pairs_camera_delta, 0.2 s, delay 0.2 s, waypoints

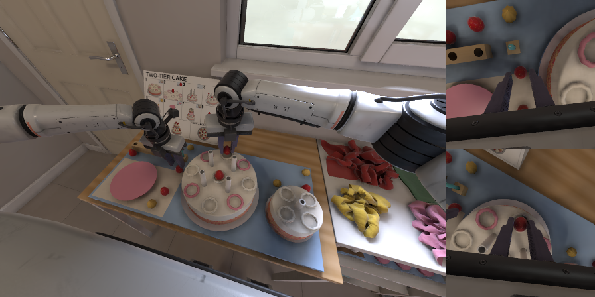R 14 2 542, -2 49 87, 100 -6 5, 29. L -184 60 591, 4 56 83, 96 20 -18, 35. Base. Camera 553, 0 -66 -75

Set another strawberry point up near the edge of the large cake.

R: position x=+0 y=+4 z=+6 rotation rx=+0.0 ry=-0.2 rz=-0.1 grip=-2 | L: position x=+0 y=+12 z=+14 rotation rx=-0.2 ry=+0.0 rz=-0.1 | base forward=+0 left=+0 turn_left=+0.0
